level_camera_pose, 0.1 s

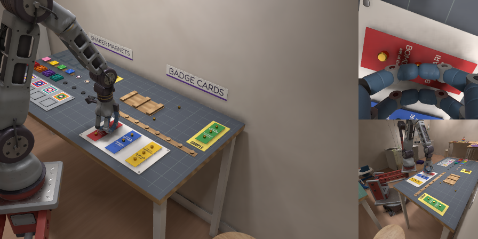R -247 836 1083, 1 100 0, 32 0 95, 0, tips 18 -6 130, 18 8 131, -18 6 132, -18 -7 132. Base. Camera 1657, 3 58 81, 100 -5 0
R438709521501600500532500595000t500500500i500500500m500500500r500500500 B500500500

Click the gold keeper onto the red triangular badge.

R438711521t500506496i500490493m500488491r500512491
